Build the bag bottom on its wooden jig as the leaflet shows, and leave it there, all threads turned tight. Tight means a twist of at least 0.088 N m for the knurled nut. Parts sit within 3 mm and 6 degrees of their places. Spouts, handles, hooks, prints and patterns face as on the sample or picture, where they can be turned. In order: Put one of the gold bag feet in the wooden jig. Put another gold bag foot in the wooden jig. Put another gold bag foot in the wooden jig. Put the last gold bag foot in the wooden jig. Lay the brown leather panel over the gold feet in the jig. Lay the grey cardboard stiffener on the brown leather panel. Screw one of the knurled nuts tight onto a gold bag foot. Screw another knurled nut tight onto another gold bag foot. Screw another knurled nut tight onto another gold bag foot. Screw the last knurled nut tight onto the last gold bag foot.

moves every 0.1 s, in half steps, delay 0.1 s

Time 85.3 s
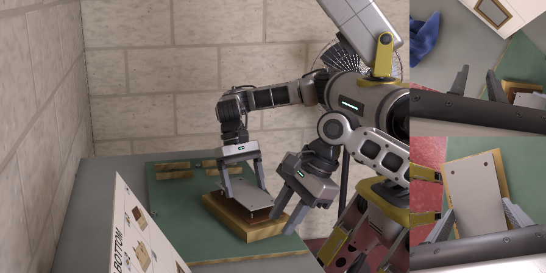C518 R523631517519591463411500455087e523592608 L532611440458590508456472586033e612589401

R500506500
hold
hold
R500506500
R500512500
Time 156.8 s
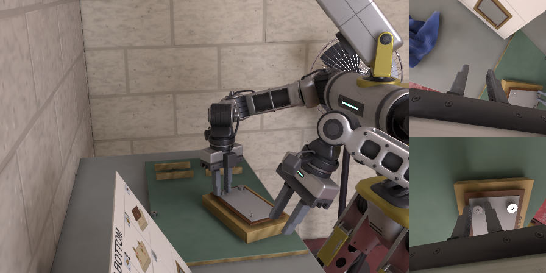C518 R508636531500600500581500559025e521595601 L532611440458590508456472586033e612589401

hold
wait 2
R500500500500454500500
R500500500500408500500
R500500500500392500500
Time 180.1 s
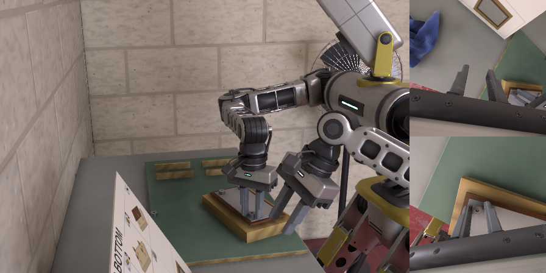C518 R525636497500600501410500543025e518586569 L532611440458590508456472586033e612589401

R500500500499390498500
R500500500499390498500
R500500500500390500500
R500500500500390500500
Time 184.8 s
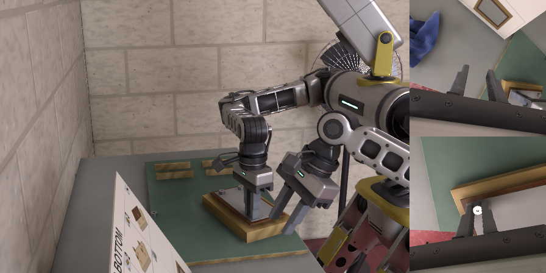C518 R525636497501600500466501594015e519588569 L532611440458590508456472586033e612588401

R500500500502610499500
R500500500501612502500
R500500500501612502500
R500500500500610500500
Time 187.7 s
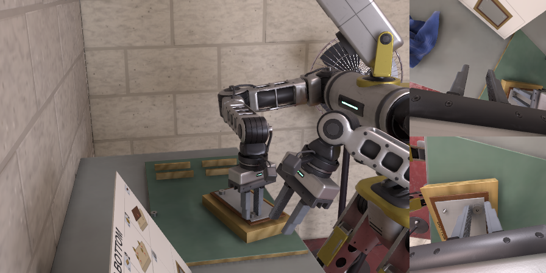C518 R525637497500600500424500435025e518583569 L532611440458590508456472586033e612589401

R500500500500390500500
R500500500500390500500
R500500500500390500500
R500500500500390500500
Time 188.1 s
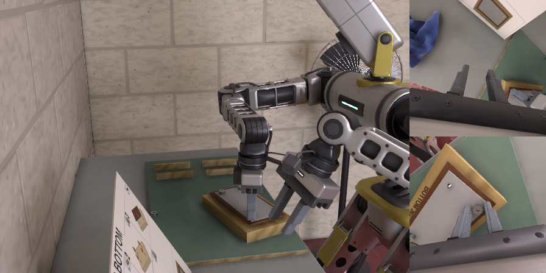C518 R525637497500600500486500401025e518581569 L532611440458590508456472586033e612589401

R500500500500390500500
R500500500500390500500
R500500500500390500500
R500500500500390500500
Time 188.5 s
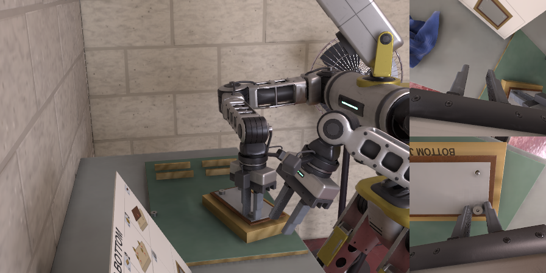C518 R525637497500600499572500430025e517580569 L532611440458590508456472586033e612589401

R500498500500396500500
R500498500500436500500
R500500500500478500500
hold
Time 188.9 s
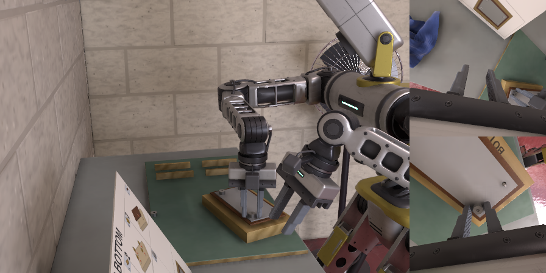C518 R525636497500600499600500492025e517579569 L532611440458590508456472586033e612589401

R500500500500500500475
hold
hold
hold
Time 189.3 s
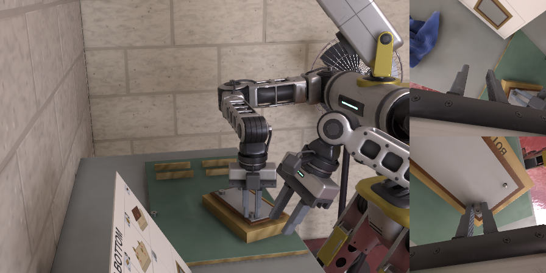C518 R525636497500600499600500494015e517579569 L532611440458590508456472586033e612589401

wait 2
R500500500500544500500
R500500500500588500500
R500500500500602500500
R500500500500602500500
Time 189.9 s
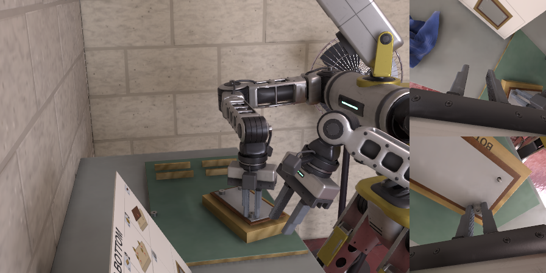C518 R525636497500600499596500471015e517579569 L532611440458590508456472586033e612589401

R500500500500604500500e502514499
R500500500500604500500
R500500500500604500500
R500500500500604500500
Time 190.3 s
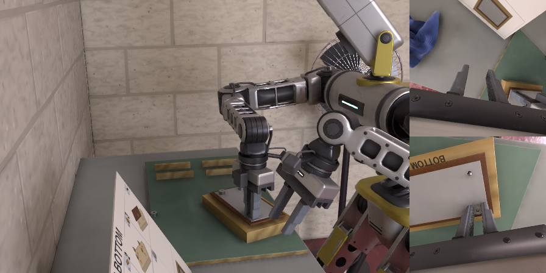C518 R525636497499600500539500408015e518581569 L532611440458590508456472586033e612588401

R500500500500604500500
R500500500500604500500
R500500500500604500500
R500500500500604500500
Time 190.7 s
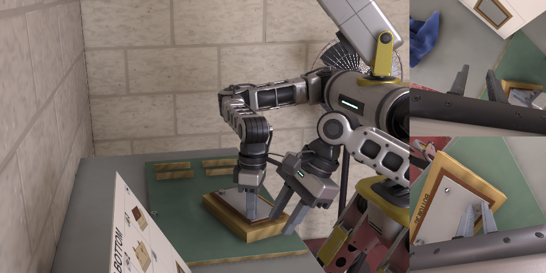C518 R525636497500600500462500407015e518583569 L532611440458590508456472586033e612588401

R500500500500604500500
R500500500500604500500
R500500500500606500500
R500500500500606500500
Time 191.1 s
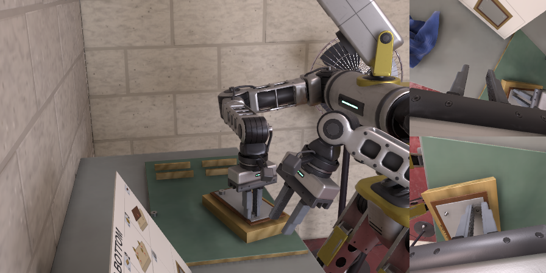C518 R525636497500600501408500461015e518584569 L532611440458590508456472586033e612588401

R500500500500604500500
R500500500500604500500
R500500500500606500500
R500500500500606500500
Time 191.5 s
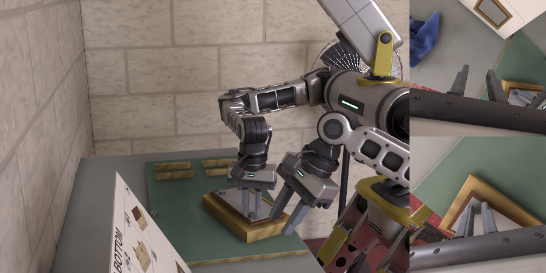C518 R525636497500600500407500537015e518586569 L532611440458590508456472586033e612588401

R500500500500604500500
R500500500500604500500
R500500500500606500500
R500500500500606500500
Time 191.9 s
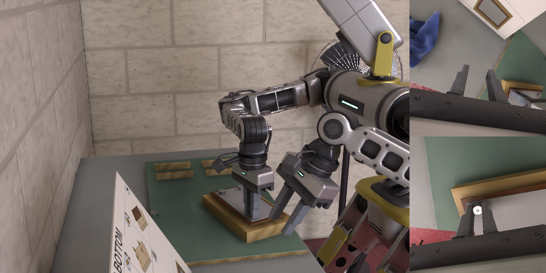C518 R525636497501600500452500587015e519588569 L532611440458590508456472586033e612588401

R500500500502606499500
R500500500502606499500
R500500500500606500500
R500500500500600500500
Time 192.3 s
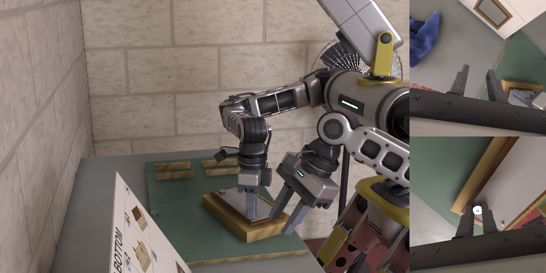C518 R525636497501600500537500593015e519591569 L532611440458590508456472586033e612588401

R500500500500564500500
hold
hold
hold
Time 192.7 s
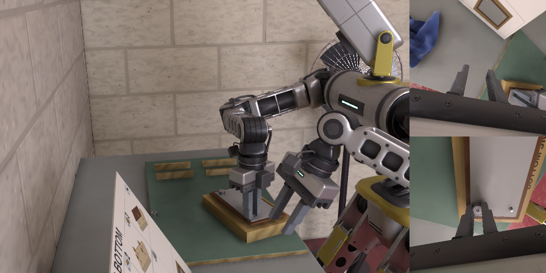C518 R525636497500600499575500566015e520592569 L532611440458590508456472586033e612588401

R500500500500502500510
hold
hold
hold
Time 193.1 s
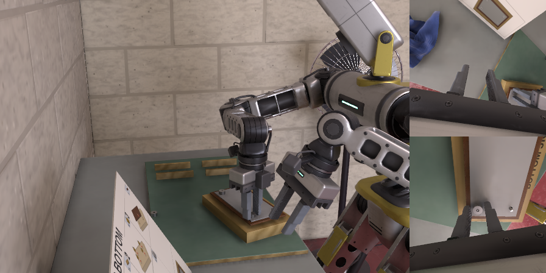C518 R525636497501600500575500566025e520592569 L532611440458590508456472586033e612588401

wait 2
R500500500500454500500
R500500500500408500500
R500500500500392500500
R500500500500390500500
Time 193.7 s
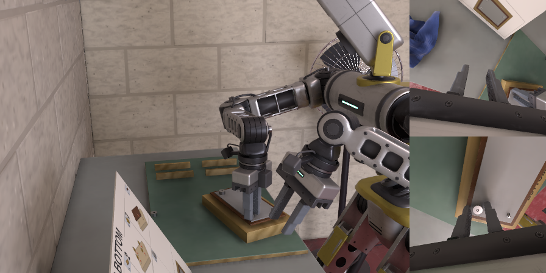C518 R525636497501600500558500582025e519591569 L532611440458590508456472586033e612588401

R500500500500390500500
R500500500500390500500
R500500500500390500500
R500500500500390500500
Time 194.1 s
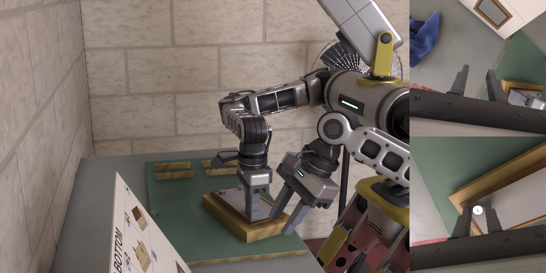C518 R525636497501600500469500595025e519588569 L532611440458590508456472586033e612588401

R500500500500390500500
R500500500500388500500
R500500500499388498500
R500500500499390498500
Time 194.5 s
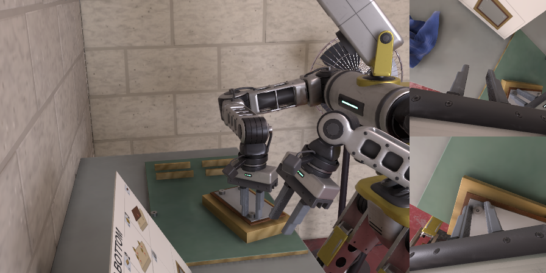C518 R525637497500600501409500540025e518585568 L532611440458590508456472586033e612588401

R498500501500390500500
R500496500500398500500
R500482500500436500500
R494470502
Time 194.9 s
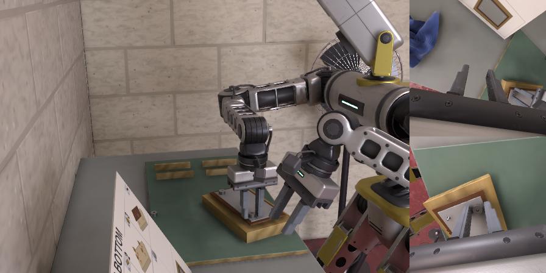C518 R525636497500600501408500461025e518583569 L532611440458590508456472586033e612588401

R465472513500494500500
R432480526500496500500
R411492533500496500500
R399498534500494500503
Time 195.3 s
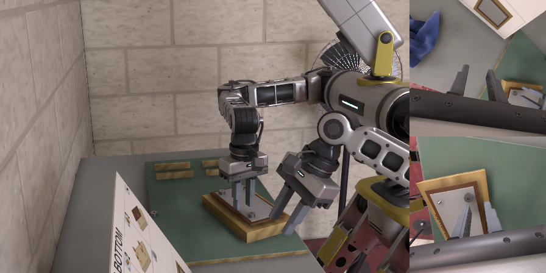C518 R517631500500600501413500451025e517579572 L532611440458590508456472586033e612588401

R398500535500494500500
R398502535500494500500
R396502536498492501500
R398502535498492501500
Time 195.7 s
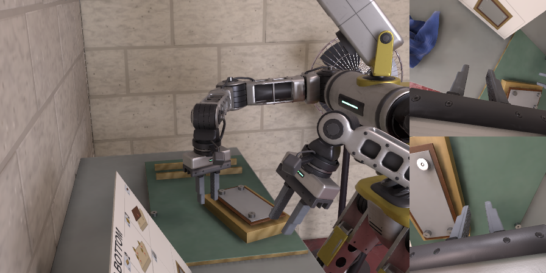C518 R498631507500600501415501448028e516578577 L532611440458590508456472586033e612588401

R398502535501494502500
R399504534501494502503
R407510531501494502500
R424520527498494501500
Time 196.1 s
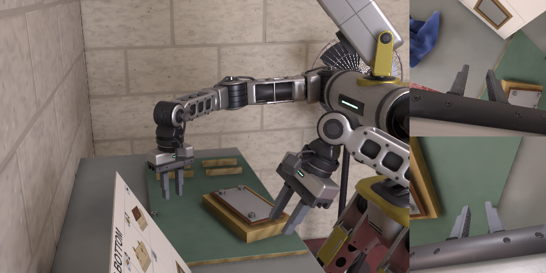C518 R472631516500600500418500443031e517577573 L532611440458590508456472586033e612588401

R456528514
R483532504501498502500
R497522500
hold
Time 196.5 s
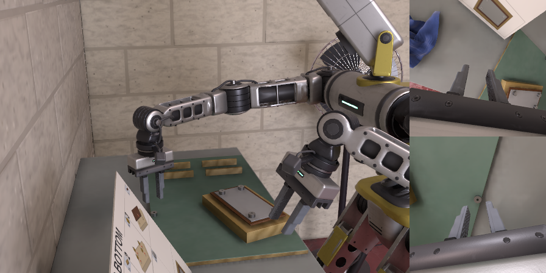C518 R462637521500600500420500441031e518579565 L532611440458590508456472586033e612588401

R502502499
hold
R502502499
R502514499
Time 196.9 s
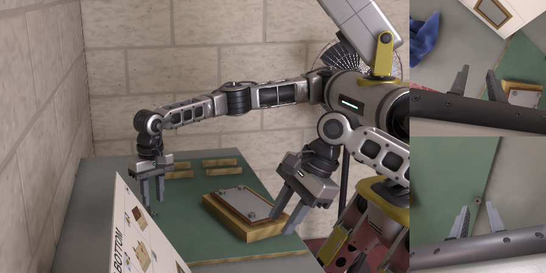C518 R462638520500600500420500440031e518580565 L532611440458590508456472586033e612588401

R502526499
R500532500
R499530498
R500524500
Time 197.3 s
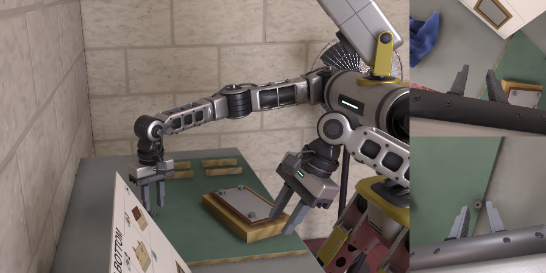C518 R462642520500600500420500441031e519582565 L532611440458590508456472586033e612588401

R500520500
R500512500
hold
hold
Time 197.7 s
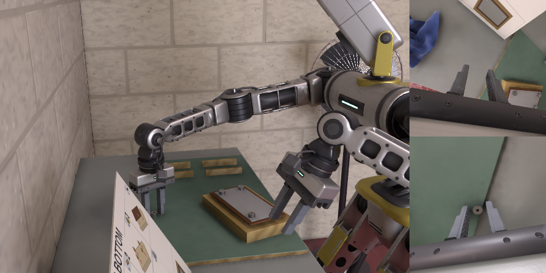C518 R462647520500600500420500440031e519584563 L532611440458590508456472586033e612588401

R500500500500500500469
hold
hold
hold
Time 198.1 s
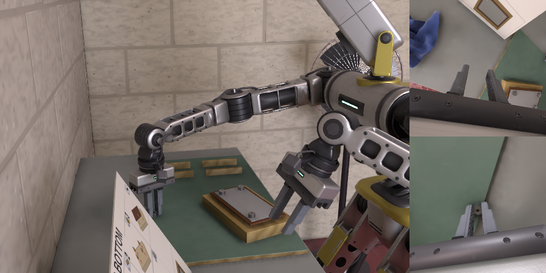C518 R462647520500600500420500440015e519584563 L532611440458590508456472586033e612588401

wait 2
R500482500
R502462499
R509434499500498500500
R522418497500492500500
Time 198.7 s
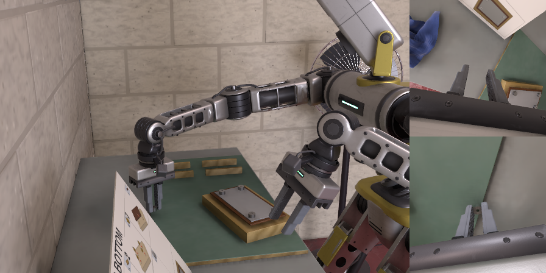C518 R462641520500600501420500440015e519582565 L532611440458590508456472586033e612588401

R549434490500484500500
R576464486499476498500
R593484483499470498500
R604490481500466500500e496510539
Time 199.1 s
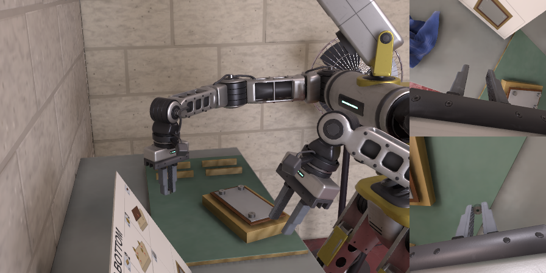C518 R475629518499600500429499429015e516576575 L532611440458590508456472586033e612588401

R607494478502466499500e500510527
R607496478500466497500
R609496477499464498500
R609496477499464498500
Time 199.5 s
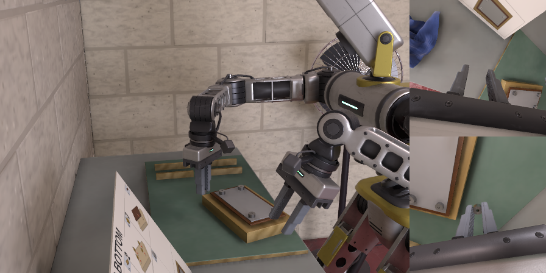C518 R498627513499600500450499414015e516577582 L532611440458590508456472586033e612589401

R609494477500464497500
R609494477500466497500
R607494478500466500500
R603494479500466500500
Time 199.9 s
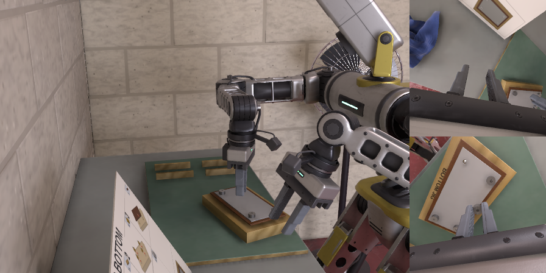C518 R522626508499600500474499403015e516578580 L532611440458590508456472586033e612589401

R583496483500472500500
R555498488499482498500
R530500494500458497500
R510500498502418499500
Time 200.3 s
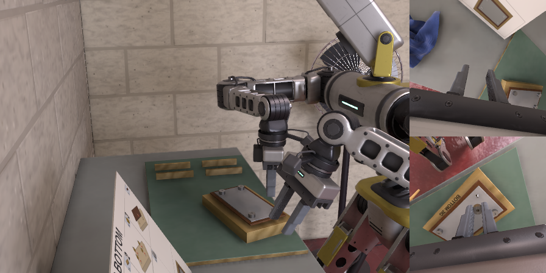C518 R537625504499600499492499400015e517577574 L532611440458590508456472586033e612589401

R500500500500396500500
R499500498500392500500
R500500500500392500500
R500500500498390501500
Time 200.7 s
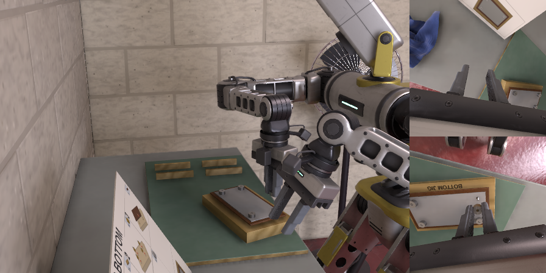C518 R538625504500600499566500425015e517577573 L532611440458590508456472586033e612589401

R498500501498390501500
R498500501501392502500
R500506500501422502500
R502518499500466500500
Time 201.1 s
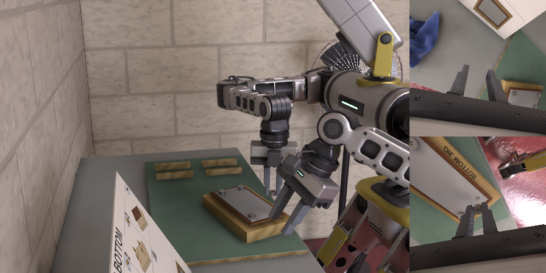C518 R538625504500600499600500495015e517577573 L532611440458590508456472586033e612589401

R500524500
R500524500
R500518500
hold
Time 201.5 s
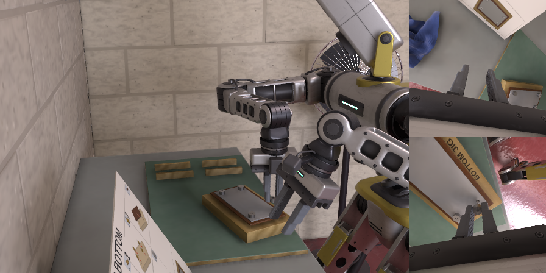C518 R538630504500600499600500503015e517579573 L532611440458590508456472586033e612589401

hold
R500504500500494500500
R500510500500488500500
R500514500500488500500
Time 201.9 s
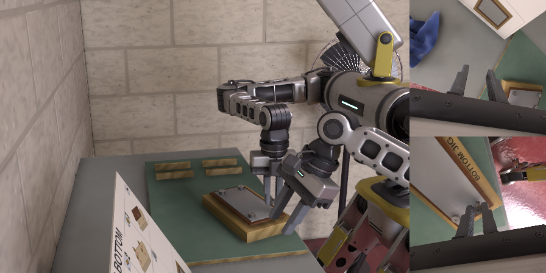C518 R538631504500600499600500506015e517580573 L532611440458590508456472586033e612589401

R502512499500488500500
R502508499
hold
hold
